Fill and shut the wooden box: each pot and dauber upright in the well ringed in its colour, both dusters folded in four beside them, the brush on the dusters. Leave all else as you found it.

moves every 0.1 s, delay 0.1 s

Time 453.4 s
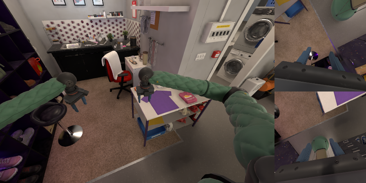C540 R511630378500600500598500518061e632593352 L404630363500600499461499408061e320596271 E488540

B532496514
B530497514
B530497514
B529497512
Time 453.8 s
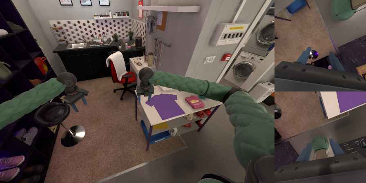C540 R511630377500600500598500518061e632593351 L404630363500600499461499408061e321596271 E488540

B528497512
B527497512
B526497512
B524498511
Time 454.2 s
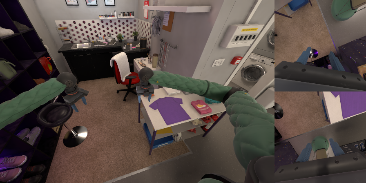C540 R511630378500600500598500518061e632593351 L404630363500600499461499408061e321596271 E488540

B522498510
B521498509
B519498509
B517498508
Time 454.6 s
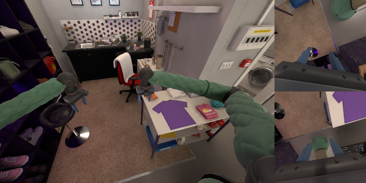C540 R511630377500600500598500518061e632593350 L404630363500600499461499408061e321596270 E488540

B515498507
B514499506
B512499505
B509499504
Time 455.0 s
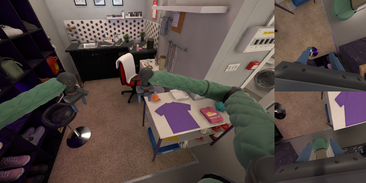C540 R511630377500600500598500518061e632593350 L404630363500600499461499408061e321596270 E488540

B507499504
B505499503
B503500501
hold
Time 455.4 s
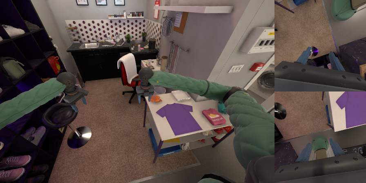C540 R511630377500600500598500518061e633593349 L404630362500600499461499408061e321596270 E488540

hold
hold
hold
R499501499500500501500
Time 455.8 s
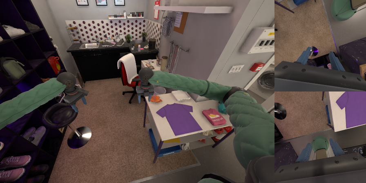C540 R511630378500600500598500518061e633593349 L404630363500600499461499408061e321596270 E488540

R497503497499499502500
R494505495498499503500
R490508494498498505500
R488511493498498507500e497507499
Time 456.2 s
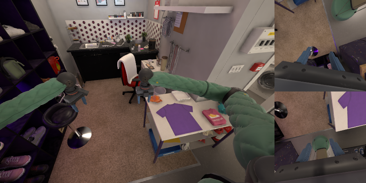C540 R509632376497600498598504519061e632596349 L404630363500600499461499408061e321596270 E488540

R485512491497498508500e497508499
R482515489497497509500e496512498
R479517488496497511500e496514497
R477517487496497513500e496515496
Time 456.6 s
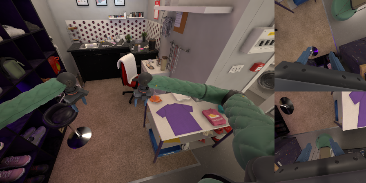C540 R501639373484599493596517523061e632600347 L404630363500600499461499408061e321596270 E488540

R475518485496497514500e496517495
R474518484495497515500e496518494
R472518483495498516500e495520493
R470517482495499517500e495521492
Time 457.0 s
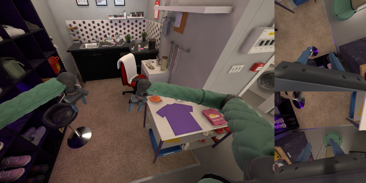C540 R490647367465592485589538525061e631607344 L404630363500600499461499408061e321596270 E488540

R469517481495500519500e496523490
R468515481495501520500e496524489
R469514481496502520500e496524488
R470512483496503520500e496523487
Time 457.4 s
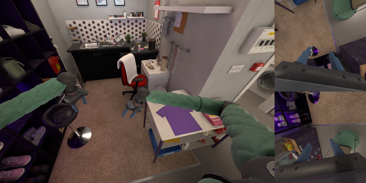C540 R476654359441578478575563521061e631616339 L404630363500600499461499408061e321596270 E488540

R471512484496504521500e496525485
R473510486497506521500e497525484
R476509488497508521500e497525483
R479508489497510521500e497526481
